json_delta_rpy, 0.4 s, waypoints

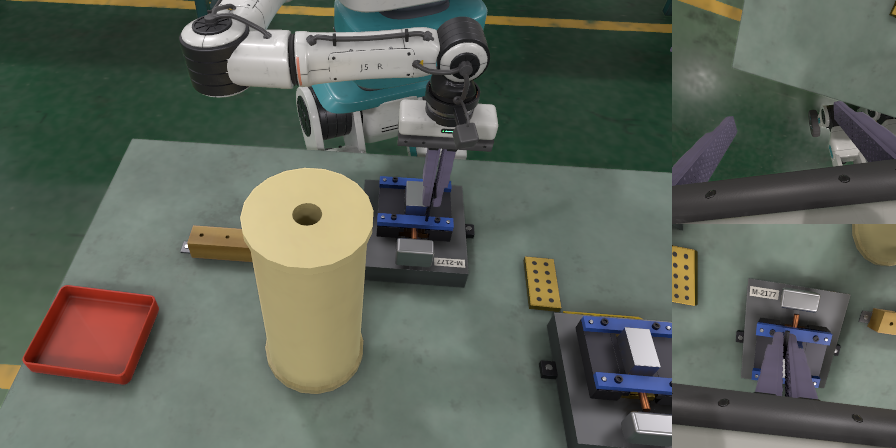R 434 -135 144, 0 -1 -100, -42 -91 1, 4. L 398 362 293, 0 0 -100, 0 -100 0, 128. Base. Camera 952 -484 790, -61 22 -76, 34 94 0

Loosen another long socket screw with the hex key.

{"right": {"position": {"x": 0.0, "y": 0.0, "z": 4.7}, "rotation": {"roll": 0.0, "pitch": 0.0, "yaw": 0.1}, "grip": 0.00}, "left": {"position": {"x": -0.1, "y": 0.0, "z": 0.3}}, "base": {"forward": -0.3, "left": 0.0, "turn_left": 0.0}}
